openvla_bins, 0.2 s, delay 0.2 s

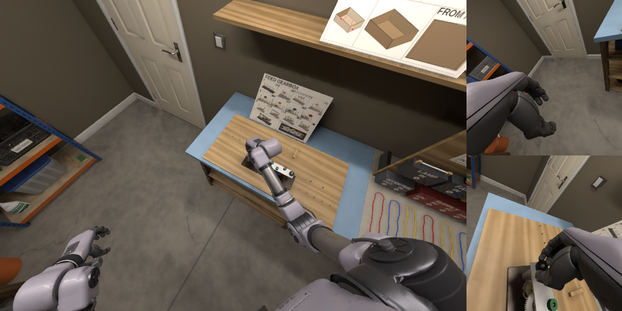R 95 -16 855, -1 47 88, -42 -80 43, 17, tips 15 30 124, 22 64 125, 5 62 125, -11 40 59, -27 38 54. L -477 322 582, 0 47 88, 49 77 -41, 44, tips 15 -18 124, 23 -76 126, 5 -76 125, -13 -76 122, -34 -77 109. Base. Head -29 62. Camera 871, 0 -47 -88

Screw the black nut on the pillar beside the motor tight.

128 128 128 127 167 198 6 128 128 128 128 128 128 128 128 128 128 128 128 128 128 128 128 128 128 128 128 128 117 128 128 128 128 128 128 128 128 128 128 128 128 128 128 128 128 128 128 128 128
